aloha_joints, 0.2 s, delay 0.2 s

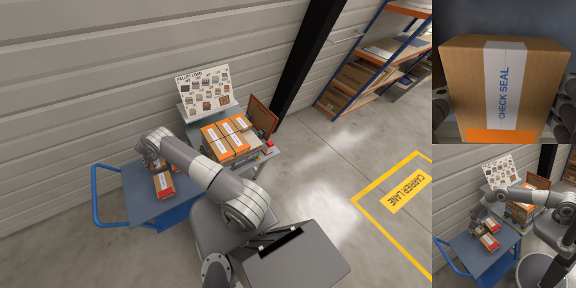R joints -28 85 2 55 -23 37 -60, 692 332 51, 17 0 -98, 0 100 0, 108, tips 0 -69 176, 30 63 178, 0 63 178, -30 63 178. Torso joints 920. Base. Camera 5 127 1078, 51 -24 -82, -42 -91 0
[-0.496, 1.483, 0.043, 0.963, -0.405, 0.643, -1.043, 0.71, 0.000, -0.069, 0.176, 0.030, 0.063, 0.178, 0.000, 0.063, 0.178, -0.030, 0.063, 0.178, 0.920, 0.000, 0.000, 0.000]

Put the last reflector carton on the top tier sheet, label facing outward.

[-0.495, 1.457, 0.043, 0.987, -0.406, 0.647, -1.045, 0.61, 0.000, -0.046, 0.176, 0.030, 0.050, 0.178, 0.000, 0.047, 0.178, -0.030, 0.048, 0.178, 0.920, 0.000, 0.000, 0.000]
